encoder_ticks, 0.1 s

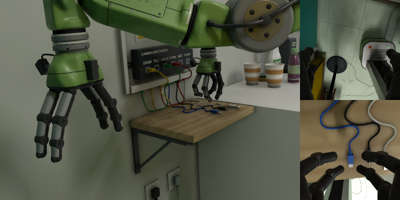R joints 18 -23 84 30 144 112 -128, 468 -319 63, 0 1 -100, -27 -96 -1, 38, tips 18 -27 131, 18 27 131, -18 20 146, -18 -20 146. L joints 35 -34 91 55 57 -144 112, 381 405 167, 0 0 -100, 0 -100 0, 126, tips 18 74 147, 18 -74 147, -18 -74 147, -18 74 147. Torso joints 819. Base. Camera -24 765 353, 56 -79 -24, -82 -56 -7
2250,1789,3007,2393,3683,3324,587,38,18,-27,131,18,27,131,-18,20,146,-18,-20,146,2443,1661,3078,2668,2699,406,3328,126,18,74,147,18,-74,147,-18,-74,147,-18,74,147,819,0,0,2048

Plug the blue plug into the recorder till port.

2248,1797,2999,2387,3684,3318,575,38,18,-27,130,18,27,131,-18,19,145,-18,-19,146,2443,1661,3078,2668,2699,406,3328,126,18,74,147,18,-74,147,-18,-74,147,-18,74,147,819,0,0,2048
